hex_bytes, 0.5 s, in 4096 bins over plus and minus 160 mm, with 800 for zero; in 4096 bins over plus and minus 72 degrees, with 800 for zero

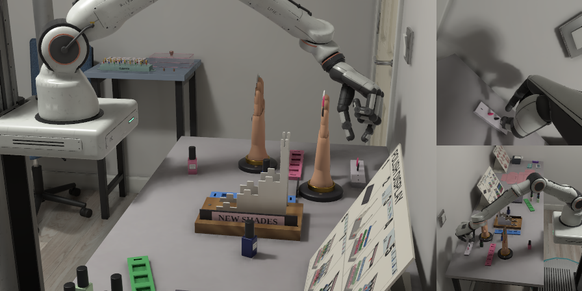R 376 517 1556, -9 94 -32, 97 1 -25, 5, tips 22 47 176, 22 85 179, 9 62 105, -14 57 94, -30 56 84. Base. Camera 627, 0 33 94, 100 1 0

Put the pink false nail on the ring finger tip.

87481A93A8057F87F9F64800800800800800800800800800800800800800800800800800800
